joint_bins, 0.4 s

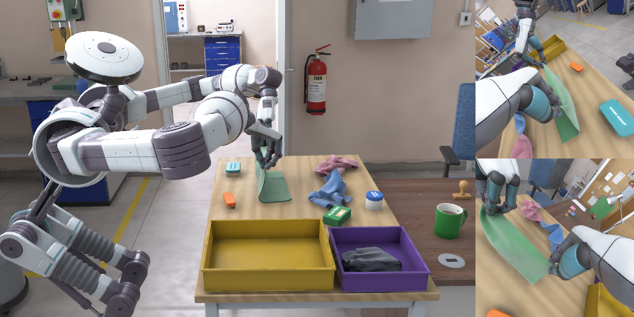R joints 142 42 -96 124 67 -74 73, 675 -22 155, 0 0 -100, 97 25 0, 0, tips 22 48 154, 33 63 155, 7 57 153. L joints 121 59 -73 105 117 -76 -44, 677 203 155, 0 0 -100, 1 100 0, 0, tips 23 -45 154, 32 -63 155, 6 -60 154. Torso joints 282. Base. Camera 621 -1490 757, -3 93 -37, 100 2 -3

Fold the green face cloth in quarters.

127 128 128 131 126 127 131 0 128 128 128 128 128 128 128 128 128 126 130 128 132 127 130 129 1 128 128 128 128 128 128 128 128 128 128 128 128 128
